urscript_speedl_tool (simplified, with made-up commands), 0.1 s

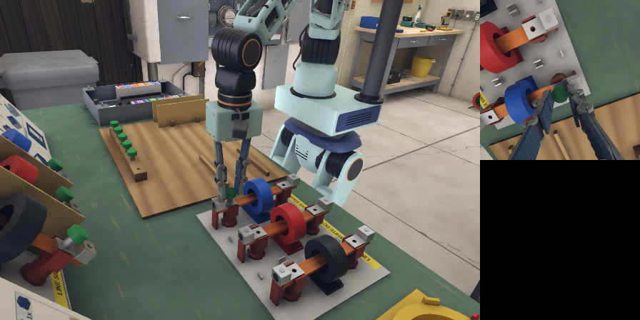R 0 386 582, 0 100 0, -92 0 -40, 25. Base. Camera 491, 3 48 87, 100 -5 0

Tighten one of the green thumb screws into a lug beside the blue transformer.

speedl(in_tool([0.000, 0.000, 0.000, -0.01, 0.03, 2.02]), a=5)
rq_move(255)
set_base([0.000, 0.000, 0.00])
